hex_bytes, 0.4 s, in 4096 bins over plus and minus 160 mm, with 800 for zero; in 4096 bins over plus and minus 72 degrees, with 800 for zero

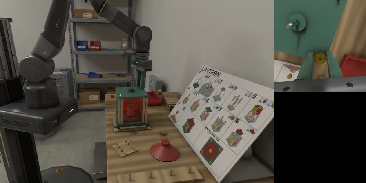R 22 237 796, 0 100 0, -52 0 85, 24. Base. Camera 406, 1 32 95, 100 -3 0

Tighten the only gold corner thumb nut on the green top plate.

8008008007FE8028E4A4B800800800
